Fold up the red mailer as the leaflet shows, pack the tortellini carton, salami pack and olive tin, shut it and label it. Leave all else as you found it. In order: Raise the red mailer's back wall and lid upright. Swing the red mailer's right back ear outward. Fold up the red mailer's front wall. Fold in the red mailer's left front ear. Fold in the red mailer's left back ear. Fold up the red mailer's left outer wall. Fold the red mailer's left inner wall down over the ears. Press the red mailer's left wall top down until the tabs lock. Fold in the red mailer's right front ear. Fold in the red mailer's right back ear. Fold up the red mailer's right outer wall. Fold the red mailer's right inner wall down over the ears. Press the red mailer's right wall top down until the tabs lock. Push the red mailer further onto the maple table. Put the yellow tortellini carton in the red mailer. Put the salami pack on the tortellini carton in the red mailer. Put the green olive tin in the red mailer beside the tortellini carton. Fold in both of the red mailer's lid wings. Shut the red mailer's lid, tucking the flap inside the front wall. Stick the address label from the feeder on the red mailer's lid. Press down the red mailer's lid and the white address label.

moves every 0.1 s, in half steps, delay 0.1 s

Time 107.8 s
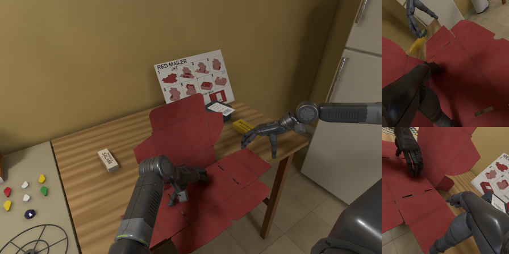C535 R564646419481598489408486537096t515487623i521607624m504607625r487608621l472605602e664587384 L497661382498599511421505439096t515530612i521377614m504377615r487376611l472382591e468617288

hold
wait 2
Lt499499500
hold
hold
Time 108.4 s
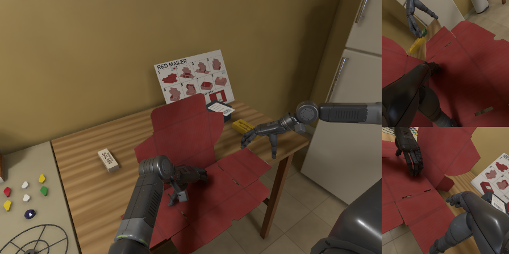C535 R564646419481598489408486537096t515487623i521607624m504607625r487608621l472605602e664587384 L497661382498599511421505439096t515529612i521377614m504377615r487376611l472382591e468617288

hold
Lt500500501
hold
hold
hold
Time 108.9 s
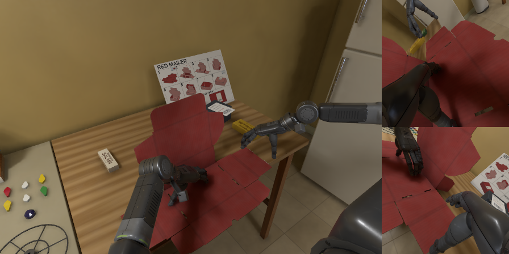C535 R564646419481598489408486537096t515487623i521607624m504607625r487608621l472605602e664587384 L497661382498599511421505439096t515529613i521377614m504377615r487376611l472382591e468617288

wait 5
Lt501500499
hold
hold
Lt500499501
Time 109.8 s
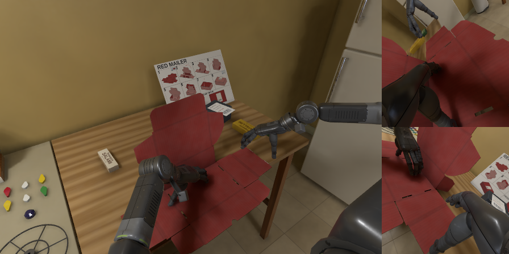C535 R564646419481598489408486537096t515487623i521607624m504607625r487608621l472605602e664587384 L497661382498599511421505439096t516530612i521377614m504377615r487376611l472382591e468617288

Lt499500501
hold
hold
Lt500499500
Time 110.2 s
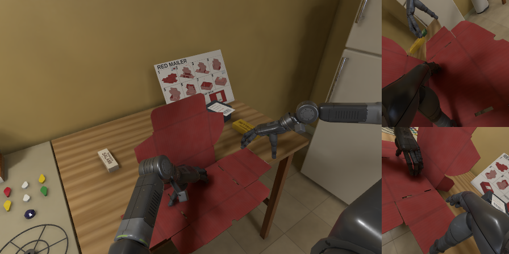C535 R564646419481598489408486537096t515487623i521607624m504607625r487608621l472605602e664587384 L497661382498599511421505439096t515530613i521377614m504377615r487376611l472382591e468617288

L499498499
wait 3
Lt499499500
hold
Lt499500500
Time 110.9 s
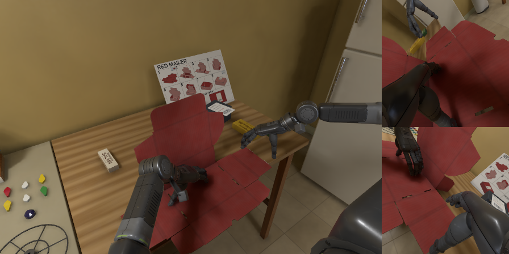C535 R564646419481598489408486537096t515487623i521607624m504607625r487608621l472605602e664587384 L497661382498599511421505439096t515529613i521377614m504377615r487376611l472382591e468617288

hold
R490494490504498501500t500504501i500496501m500498500r500497501l500497502 L499496496
R463486460513488504500t500509502i500490502m500492501r500491501l500493504 L496492490496494507500i500502501m500501501
R437478430520478506500t500511502i500489502m500489501r500488500l500491505 L485488482491490511500i500501500m499500500
R424474417524474507500t500513500i500490500m500489500r500488500l500490504 L455492463494494508500
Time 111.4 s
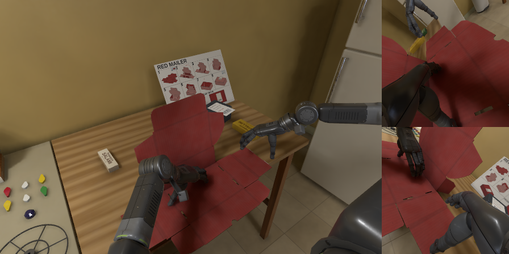C535 R559645414479598493407482531093t515493624i521599625m504602625r487602622l472600605e662588385 L496660382494599509423502437096t515529613i521378614m504378615r487376611l472382591e466616288

R424474415525474509500t500512500i500489500m500488500r500488500l501490504 L435500451t501500500
R430478412524474510500t500510500i500490500m500488500r500489500l500493502 L454510464
R443484408524474510500i500497500m500496500r500493500l500496501 L485518487500500500500i500499500m501500500
R472498401521476510500t501519499i500491500m500494500 L501522499
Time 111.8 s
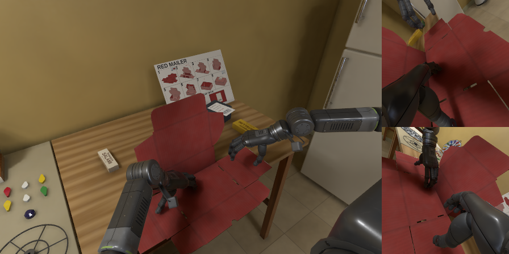C535 R543640396473596507404473508065t515507625i521586626m504587625r487587622l472588609e656594387 L486661374492599508424499436096t515529613i521378614m503377615r487376611l472382591e463615281

R498508393518478513500t500501500i500500499m500499500 L504522499
R513514391517480514500t501512499i500492500m500494500 L503516497
R515516390515480513500t500492500i500502500m500499500 Lt500499501i500502501
R513518391515478513500i500502500m500501500 Lt500495503i500505502m500502501
